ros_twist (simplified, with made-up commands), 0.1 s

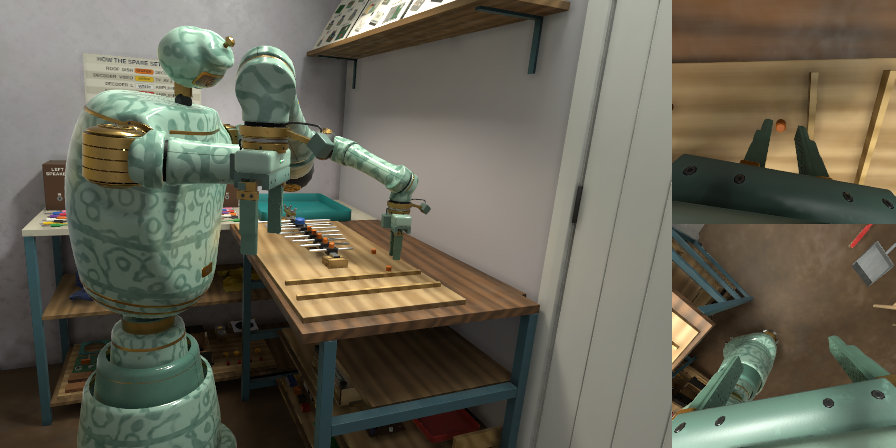R 412 -390 271, 0 0 -100, 0 -100 0, 110. L 604 276 68, 0 -1 -100, 27 -96 1, 30. Base. Camera 597 -1003 440, -13 97 -23, 99 14 6

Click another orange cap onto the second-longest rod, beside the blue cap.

right_twist: {linear: {x: 0.000, y: 0.000, z: 0.000}, angular: {x: 0.00, y: 0.00, z: 0.00}}
right_gripper: {position: 0.110}
left_twist: {linear: {x: -0.040, y: -0.012, z: -0.090}, angular: {x: 0.00, y: 0.00, z: 0.00}}
left_gripper: {position: 0.030}
cmd_vel: {linear: {x: 0.000, y: 0.000}, angular: {z: 0.00}}
